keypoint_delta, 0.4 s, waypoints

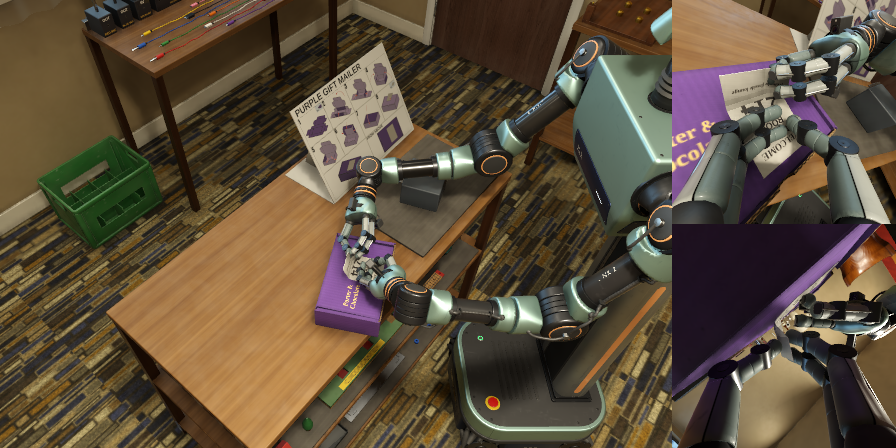R 42 1089 818, -20 23 -95, 76 -58 -30, 3, tips 0 -11 145, 12 9 146, -12 9 146. L 84 1100 784, -31 53 79, 73 -39 56, 1, tips 0 11 145, 12 -10 147, -12 -4 144. Base. Camera 2010, 0 77 64, 100 0 0

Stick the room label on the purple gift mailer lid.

R495500498484524511519497494t500486501i500508500m500510500 L498509499513493510489506492t500500501i500500500m500465507 B500500500
